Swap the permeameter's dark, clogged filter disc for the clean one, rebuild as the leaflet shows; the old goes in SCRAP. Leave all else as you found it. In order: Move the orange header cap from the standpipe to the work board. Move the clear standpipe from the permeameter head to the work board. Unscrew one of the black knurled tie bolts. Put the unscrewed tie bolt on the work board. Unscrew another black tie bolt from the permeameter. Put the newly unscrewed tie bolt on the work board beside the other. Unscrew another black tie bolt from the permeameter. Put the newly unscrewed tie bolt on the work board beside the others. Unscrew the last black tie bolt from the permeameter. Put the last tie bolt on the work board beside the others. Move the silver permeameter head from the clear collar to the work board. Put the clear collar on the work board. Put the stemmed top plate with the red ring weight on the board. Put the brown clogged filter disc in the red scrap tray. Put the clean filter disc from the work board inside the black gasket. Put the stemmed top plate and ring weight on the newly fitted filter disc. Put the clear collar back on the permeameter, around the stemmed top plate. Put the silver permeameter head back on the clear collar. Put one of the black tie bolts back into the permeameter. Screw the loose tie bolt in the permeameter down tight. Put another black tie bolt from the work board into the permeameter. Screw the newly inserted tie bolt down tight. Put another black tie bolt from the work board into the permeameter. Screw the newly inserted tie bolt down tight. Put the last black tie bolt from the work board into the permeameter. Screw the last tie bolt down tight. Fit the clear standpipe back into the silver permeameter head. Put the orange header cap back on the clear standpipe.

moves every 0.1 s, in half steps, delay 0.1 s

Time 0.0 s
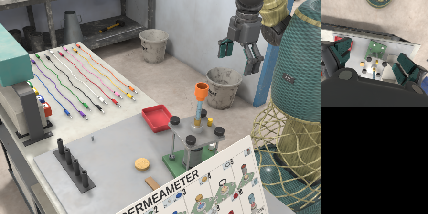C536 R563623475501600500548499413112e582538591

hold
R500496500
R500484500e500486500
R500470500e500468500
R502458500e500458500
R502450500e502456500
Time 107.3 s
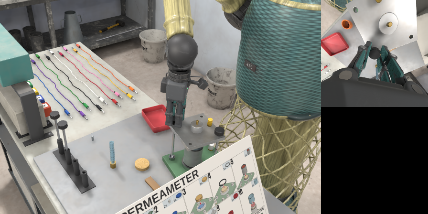C536 R516658451499600500486500401026e509526546

R500500500502380498500e428566530
R500500500502382498500e432566527
R500500500502386498500e441562522
R500500502500390500500
R500500502500392500500e458554517
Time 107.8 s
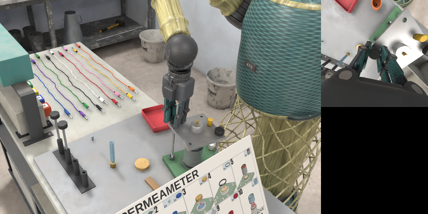C536 R516658451500600500583500444026e491543554

R500500502502392500500
R500500502502394500500e464552510
R500500502502394500500
R498500502502392500500e470550509
R498500502502394500500
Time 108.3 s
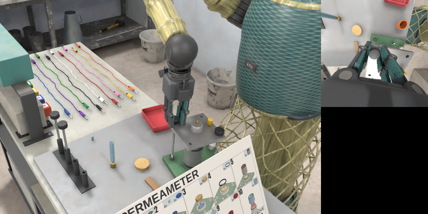C536 R516658451500600500591500542026e481556557

R498500502502396500500e476544508
R498500502502398500500
R498500502502398500500e483536503
R498500502502398500500e483538503
R498500502502398500500e484540501
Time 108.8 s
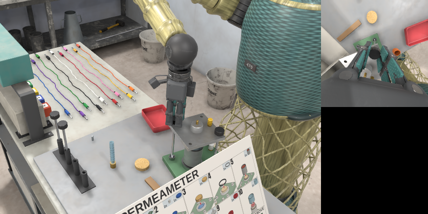C536 R516658451500600499515501599026e475567559

R498500502502398500500
R498500500504398501500e488530498
R498500500504398503500
R498500500502398502500e490530500
R498500502502398500500
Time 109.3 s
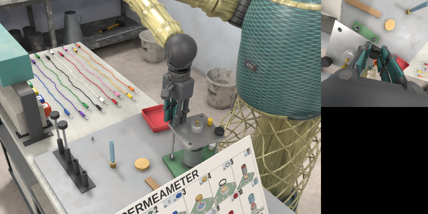C536 R516657451500600500426500568026e471577560

R498500502502398500500e492528499
R498500502502428502500
R498500500500470502500
hold
hold
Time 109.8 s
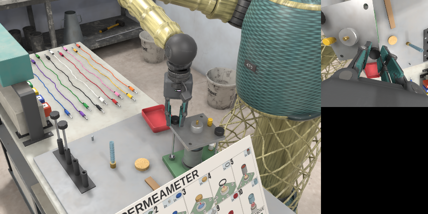C536 R516657451501600500400501503026e469583560

R500500500500500500500
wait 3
R500500500500542502510e504488499
R500500500500582502500
R502500500500596500500e509474497
R502500500500598500500
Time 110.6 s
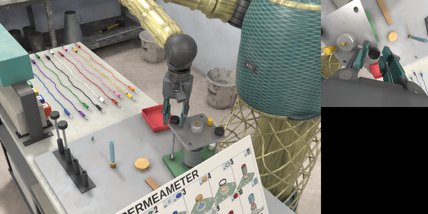C536 R516658451500600500405500532036e470580560

R500500500498600500500e511472498
R500498500498602500500
R500498500500602500500e513468496
R500500500500602500500
R502500498498602500500e517464497
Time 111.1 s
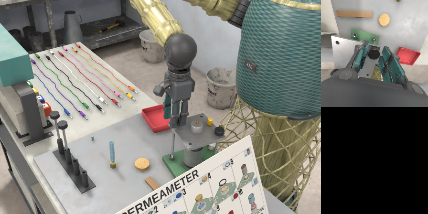C536 R516658451500600500472500596036e473571560

R502498500500604500500e515470496
R500498500500606500500
R500500500500606500500e521458494
R500500500500606502500e521460494
R500498500500606502500
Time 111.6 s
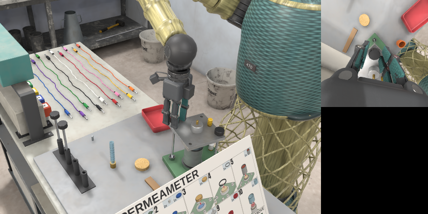C536 R516658451500600500565500576036e478561558

R500500500498608500500e528456493
R502498498498608500500
R502500500500606500500e533454487
R500498500500606500500
R500500500498608500500e539452486
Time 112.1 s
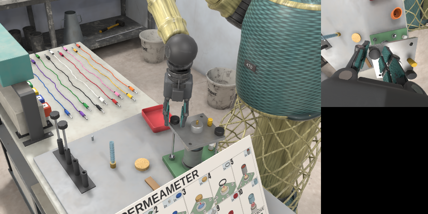C536 R516658451500600500599500484036e486548555

R500498500498610500500e543450485
R500498500500612500500e550448480
R500498498500612500500e555446475
R502500498500612500500e561446474
R500500500500616500500e568444471
